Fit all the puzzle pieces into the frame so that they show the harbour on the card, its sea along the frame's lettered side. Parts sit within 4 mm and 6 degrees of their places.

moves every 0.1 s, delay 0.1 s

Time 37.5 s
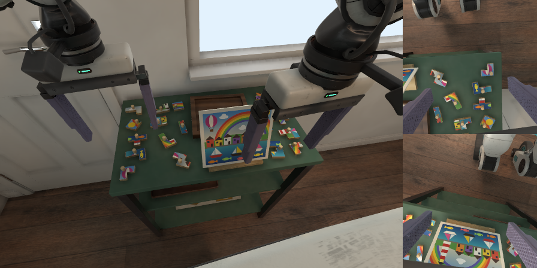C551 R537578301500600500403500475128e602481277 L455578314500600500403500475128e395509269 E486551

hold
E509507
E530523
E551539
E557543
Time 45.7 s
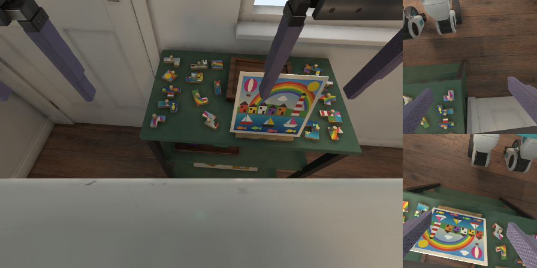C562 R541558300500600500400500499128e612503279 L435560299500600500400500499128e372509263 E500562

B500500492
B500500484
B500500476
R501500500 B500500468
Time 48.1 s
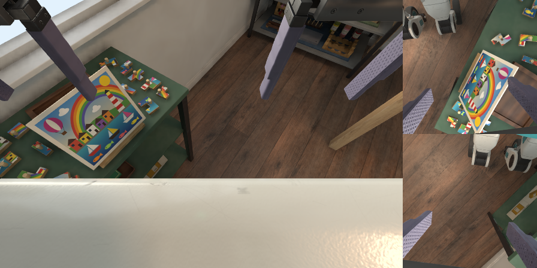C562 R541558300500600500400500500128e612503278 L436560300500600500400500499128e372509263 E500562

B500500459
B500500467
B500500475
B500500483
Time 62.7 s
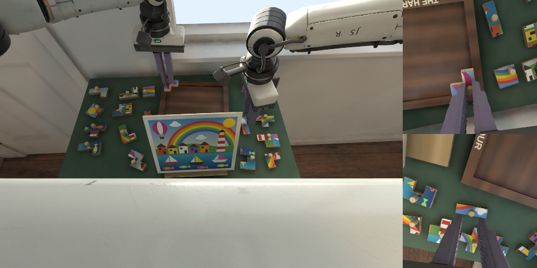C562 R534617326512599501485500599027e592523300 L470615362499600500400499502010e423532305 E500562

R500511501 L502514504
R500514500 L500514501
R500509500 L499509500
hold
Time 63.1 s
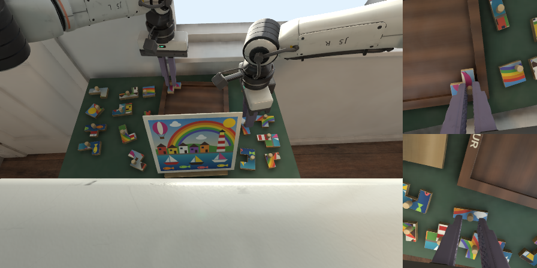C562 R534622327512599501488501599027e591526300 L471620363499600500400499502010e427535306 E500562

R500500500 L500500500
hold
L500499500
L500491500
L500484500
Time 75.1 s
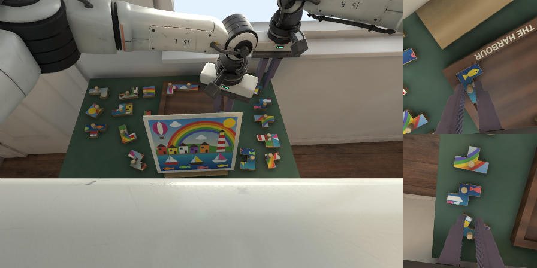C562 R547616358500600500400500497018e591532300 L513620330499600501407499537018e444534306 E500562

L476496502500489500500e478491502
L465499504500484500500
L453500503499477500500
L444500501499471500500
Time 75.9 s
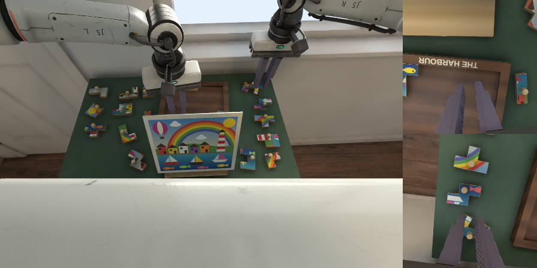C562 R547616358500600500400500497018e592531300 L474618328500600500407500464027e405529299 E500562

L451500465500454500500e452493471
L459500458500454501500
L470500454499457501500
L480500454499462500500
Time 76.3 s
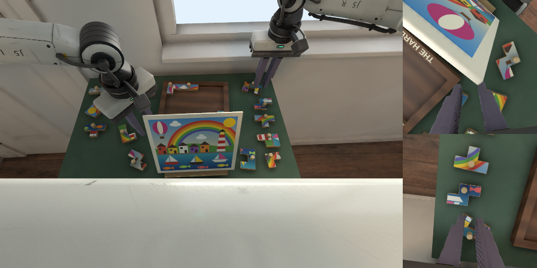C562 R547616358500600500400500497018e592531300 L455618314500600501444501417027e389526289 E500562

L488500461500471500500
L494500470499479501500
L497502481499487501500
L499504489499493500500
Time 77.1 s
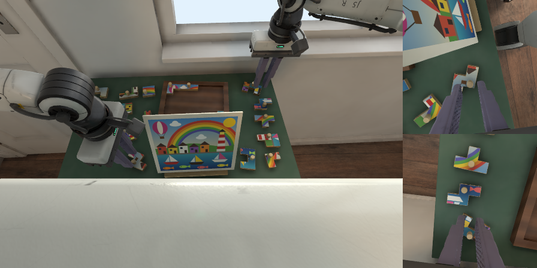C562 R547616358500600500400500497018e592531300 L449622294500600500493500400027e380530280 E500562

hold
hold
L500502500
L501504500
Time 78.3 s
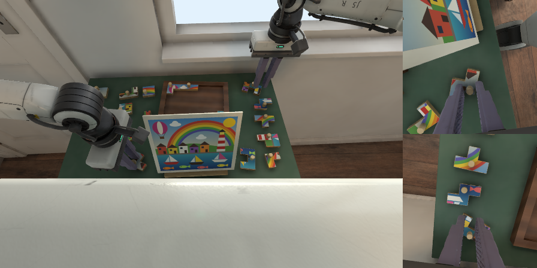C562 R547616358500600500400500497018e591531300 L449627294500600500494500400010e381533281 E500562

hold
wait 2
L500492500
L500482501
L502476505500503500500
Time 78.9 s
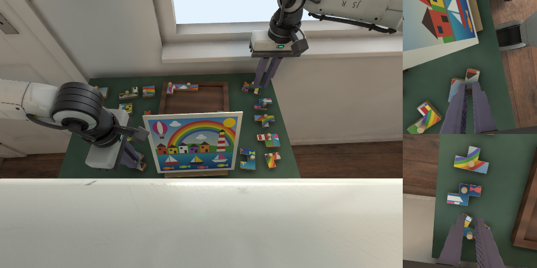C562 R547616358500600500400500497018e591531300 L449625294500600500493500400010e380531280 E500562

L504475511500506500500
L507480520499511500500
L510486529499517500500
R500500500 L514493539500522500500e520492519
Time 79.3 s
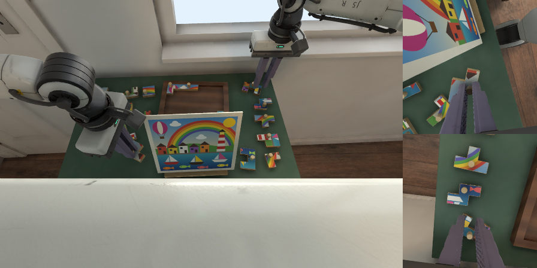C562 R547616359500600500400500497018e591531300 L451616299500600500484500401010e381527282 E500562

L517498546501526500500
L519500550501529500500
L519501551501530500500
L518500552501530500500
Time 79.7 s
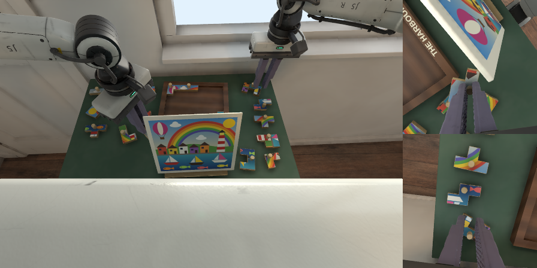C562 R547617358500600500400500497018e591532300 L459615321500600499443499418010e395527293 E500562

L518500551501529500500
L517500547501527500500
L515500543501525500500
L512501534501520499500
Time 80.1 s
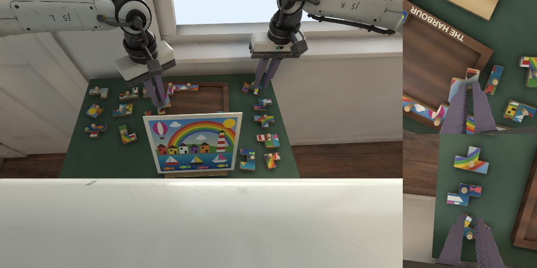C562 R547617358500600500400500497018e591532300 L466615341499600499417499445010e406529300 E500562

L509501526501515499500
L505505516501510500500
L503510509501505501500
L501514504501502500500
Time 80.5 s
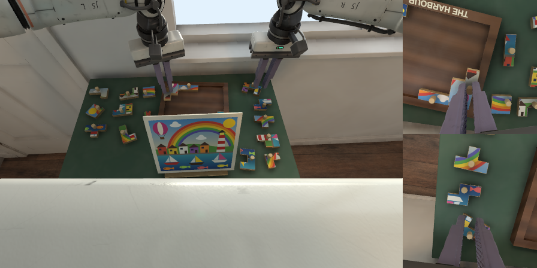C562 R547617358500600500400500497018e591532300 L470616352500600500406500467010e416532303 E500562

L500515501500501500500
L499510501
hold
hold
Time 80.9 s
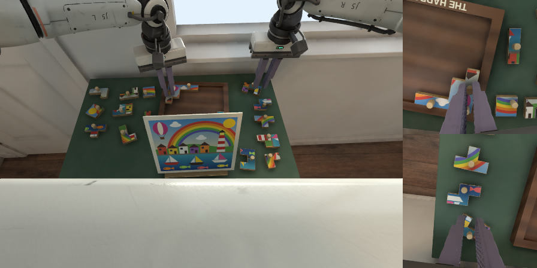C562 R547617358500600500400500497018e591532300 L470621354500600500405500468010e418535304 E500562

hold
L499500499
L499501499
L500503499
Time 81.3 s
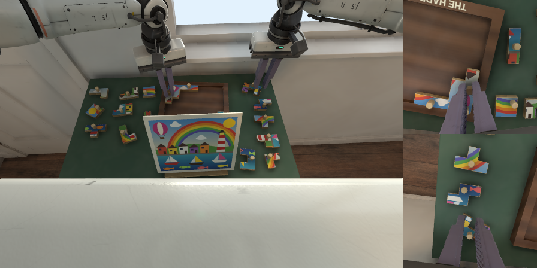C562 R547617358500600500400500497018e591532300 L470621353500600500405500468010e418535304 E500562

L500505500
L499506501
L498505502
L499504502
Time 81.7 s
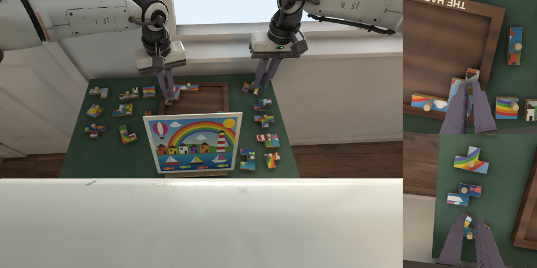C562 R547617358500600500400500497018e591532300 L470624354500600500405500468010e418536304 E500562

L500503501500500500510
L500502500500500500508
hold
hold
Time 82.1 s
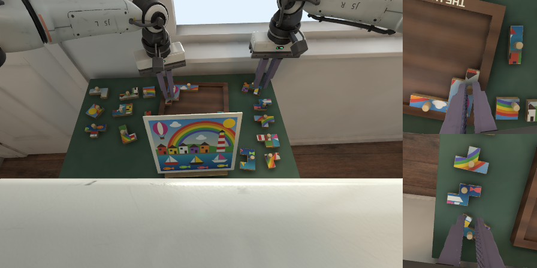C562 R547617358500600500400500497018e591532300 L470624354500600500405500468013e418536304 E500562

hold
hold
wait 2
L500491500
L499483499
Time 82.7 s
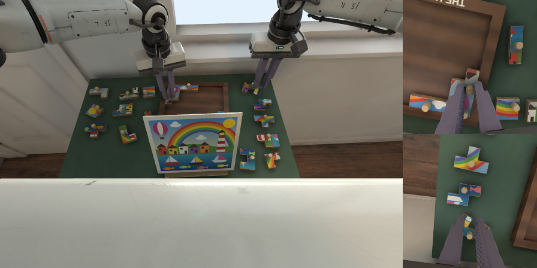C562 R547617358500600500400500497018e591532300 L470623354500600500405500468018e418536304 E500562

L495484494500502500500
L489491486500506500509e482490495
Re501500500 L479496474500511500500e469489489
L471499464500515500500
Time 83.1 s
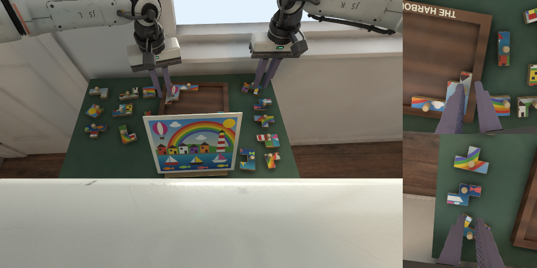C562 R547617358500600500400500497018e591532300 L466618349500600500403500475018e413532302 E500562

L471500463500515500500
L476501469499513500500
L484502479499509500500
L491504488499505500500
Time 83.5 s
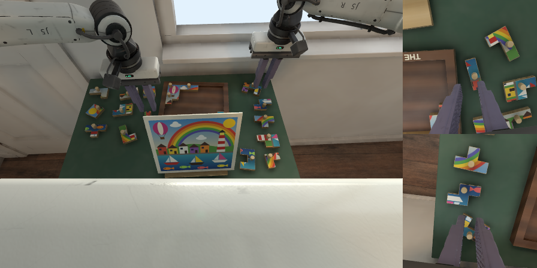C562 R547617358500600500400500497018e591532300 L455619335500600501400500495027e397530294 E500562

L496509495
L499513499
L500510500
hold
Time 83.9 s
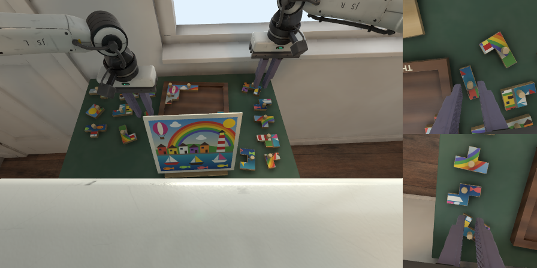C562 R547617358500600500400500497018e591532300 L453623332500600500400500498027e394531293 E500562

hold
hold
L500502500500500501500
L500504500
L500507500
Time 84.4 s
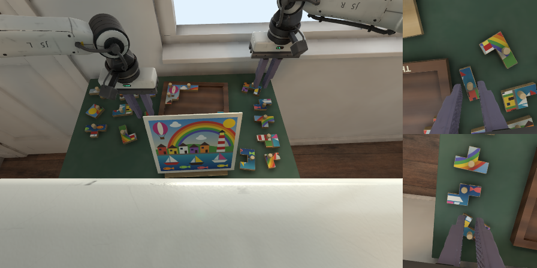C562 R547617358500600500400500497018e591532300 L453624332499600500400499498027e394532293 E500562

L499508501
L499508500
L500508500500500500473
L500506500
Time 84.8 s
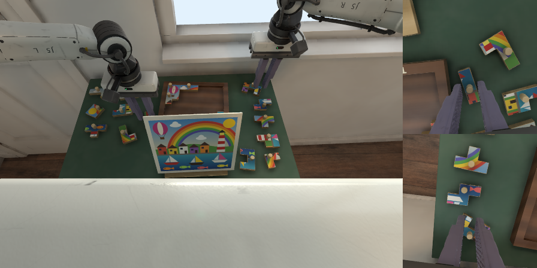C562 R547617358500600500400500497018e591532300 L453627332499600500400499498027e395533293 E500562

L500503500
hold
hold
hold
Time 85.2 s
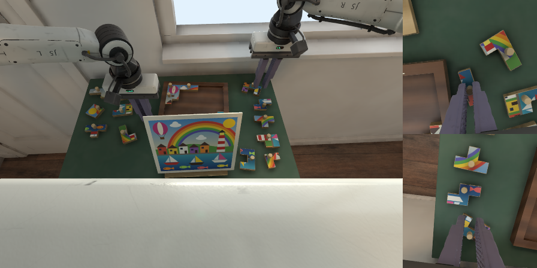C562 R547617358500600500400500497018e591532300 L453628333499600500400499498010e395534294 E500562

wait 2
L500491500
L503482501500502500500
L520476506500508500500
L537476510500513500500
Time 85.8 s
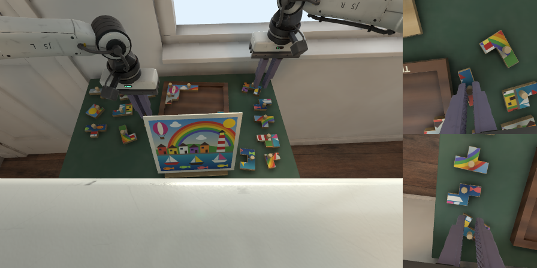C562 R547617358500600500400500497018e592532300 L455623333499600500400499501010e395532293 E500562

L539484511500514500500
L530496508500511500500e527498513
L516507504500506500500e516500507
L505512501e506506503
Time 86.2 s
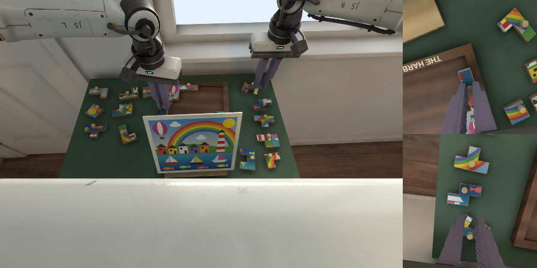C562 R547617358500600500400500497018e591531300 L469618337499600500402499519010e407530300 E500562

L501509500e501504500
Le500501500
hold
hold
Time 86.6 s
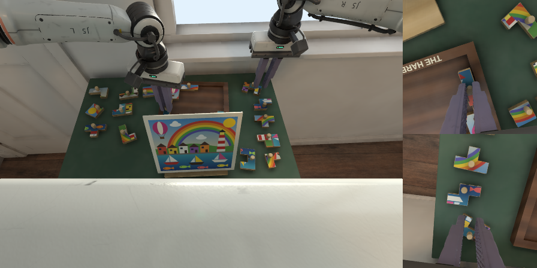C562 R547616358500600500400500497018e591531300 L470621337499600500402499520010e409531301 E500562

L499501500
L499502500
L499504500
L500505500
L499505501
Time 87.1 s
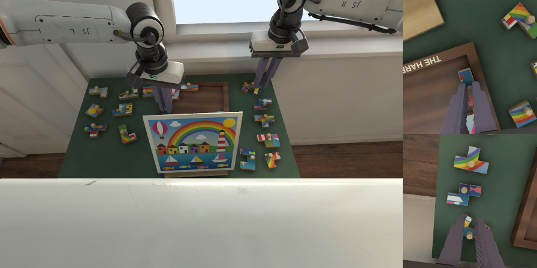C562 R547616358500600500400500497018e592531300 L470622337499600500402499520010e409532301 E500562

L498505502
L499504502
L499503501500500500510
L499502501500500500508
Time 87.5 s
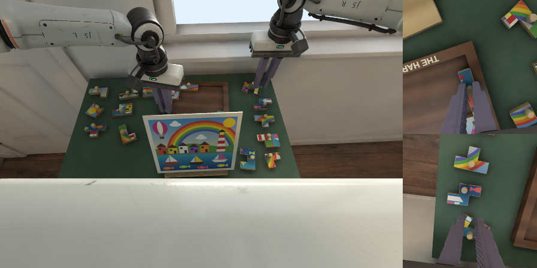C562 R547616358500600500400500497018e592531300 L469623338500600500402500520010e409533301 E500562

hold
hold
hold
hold
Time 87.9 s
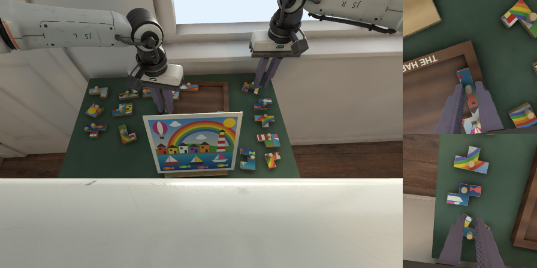C562 R547616358500600500400500497018e592531300 L469624338500600500402500520018e409533301 E500562

hold
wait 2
L500492500
L499484499
L494485498500499500500
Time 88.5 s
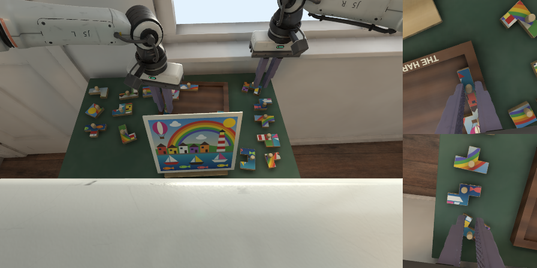C562 R547616358500600500400500497018e592531300 L469621338500600500402500520018e409532301 E500562

L487491497500498500509
L476496495500497500500
L465498493500495500500
L453500489500494500500
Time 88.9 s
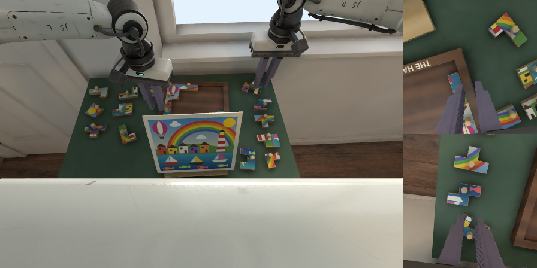C562 R547616358500600500400500497018e591531300 L459618335500600500401500515024e399529296 E500562

L444500487500493500500
L440500486500492500500
L440500486499492500500e463496464
L444500487499493501500
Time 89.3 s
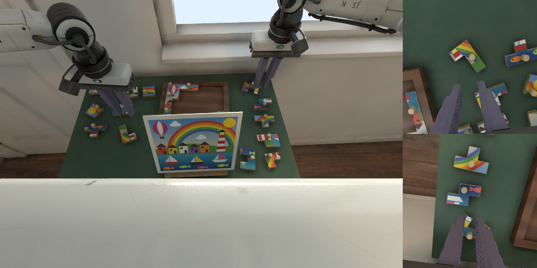C562 R547616358500600500400500497018e592531300 L433618329500600500400500503027e380528280 E500562

L450500489500494501500
L459501490500495500500
L469500493500496500500
L481501496
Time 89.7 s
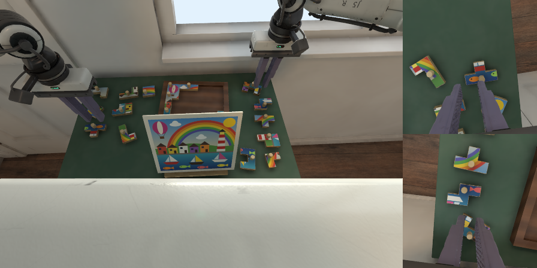C562 R547616358500600500400500497018e592531300 L415618325501600500400501495027e371529267 E500562

L490503498499499501500
L495509499
L499514500
L500510500
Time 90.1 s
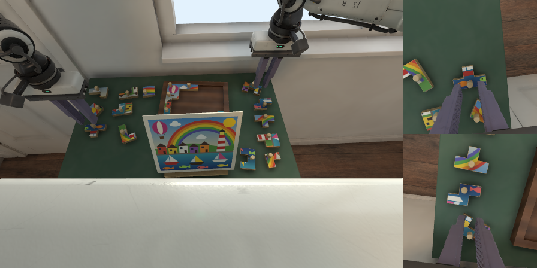C562 R547616358500600500400500497018e592531300 L412620324500600500400500494027e370530266 E500562

L500503500
hold
hold
L500502500501499500500
L500505501
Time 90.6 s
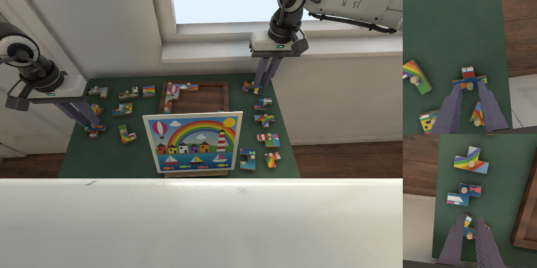C562 R547616358500600500400500497018e592531300 L412622324500600500400500494027e370530267 E500562

L500507500
L500509500
L500509500
L500507500500500500473
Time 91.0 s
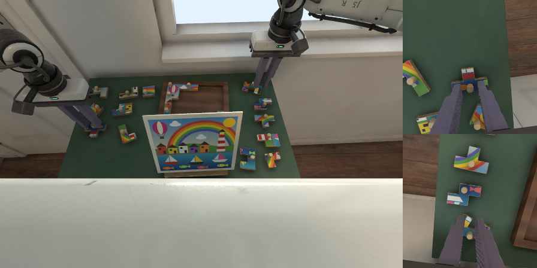C562 R547616358500600500400500497018e592531300 L412626324500600500400500494027e371531267 E500562

L500505500
L500503500
hold
hold
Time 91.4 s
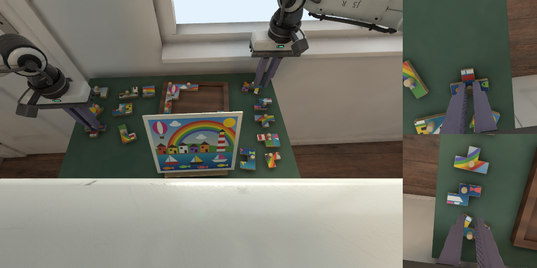C562 R547616358500600500400500497018e592531300 L412627324500600500400500494010e371532267 E500562

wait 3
R500500499500500500509 L500492500
L501483501500499500500
R501500498 L503476503500495500500e500489499
R502500497 L507474506500490500500
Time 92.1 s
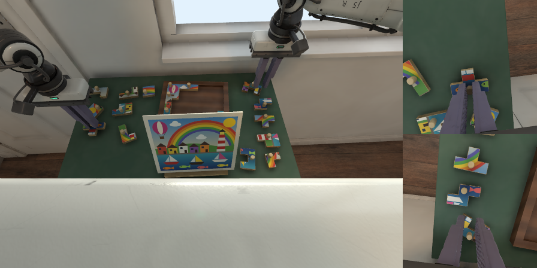C562 R547616358500600500400500497027e592531300 L412624324500600501400500493010e371531267 E500562

R502501495 L513479510500481500500
R502501494 L520485514500473500500
R502501494 L526492517500464500500
R502501494 L530498517500457500500
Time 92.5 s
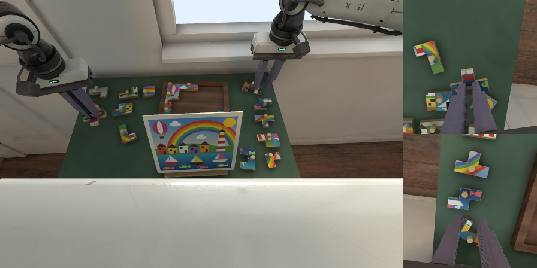C562 R548616356500600500400500497027e594531299 L419614330499600501409500459010e375527274 E500562

R503501494 L533501516500454500500
R503501494e505495498 L534500514501452500500e523496525
R502501494 L534500510501451500500
R502501494 L534500507501451499500
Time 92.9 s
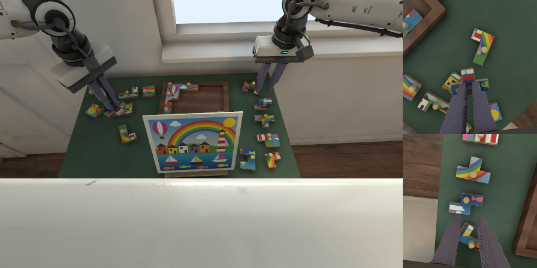C562 R549617354500600500400500497027e596530298 L432614336499600500449499414010e383527283 E500562

R502501494 L535500503501451499500
R502500494 L535500500501452500500
R502500494 L535500497500452500500e521497515
R502501494 L535500494500451499500e520495513
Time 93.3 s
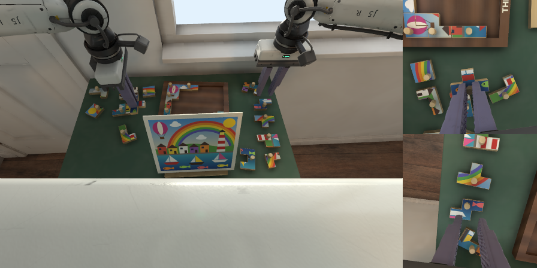C562 R550617351500600500400500497027e598530297 L447614337499600500521500402010e392527291 E500562

R502501494 L535500490501451500500
R503500494 L535500487501452500500
R502500495 L532499485500455499500
R502501495 L529500484500460499500
